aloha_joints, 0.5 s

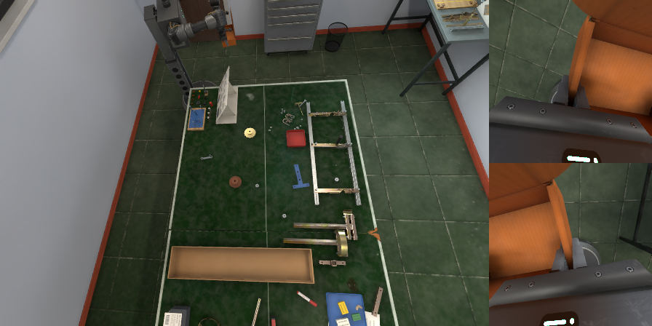R joints 101 7 -115 113 -68 -10 16, 475 -73 163, 21 -1 -98, -4 -100 0, 9. L joints 98 19 -112 117 -71 -13 4, 482 137 163, 20 0 -98, -4 -100 0, 9. Torso joints 758. Base. Camera 422 -1940 1584, -2 38 -93, 98 -20 -10
[1.718, 0.331, -1.947, 2.037, -1.235, -0.223, 0.069, 0.08, 1.763, 0.123, -2.000, 1.966, -1.184, -0.179, 0.277, 0.08, 0.758, 0.000, 0.000, 0.000]

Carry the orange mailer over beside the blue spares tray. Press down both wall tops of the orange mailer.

[1.720, 0.330, -1.946, 2.041, -1.235, -0.225, 0.073, 0.00, 1.764, 0.122, -2.000, 1.969, -1.186, -0.178, 0.283, 0.05, 0.758, 0.086, -0.003, -0.047]
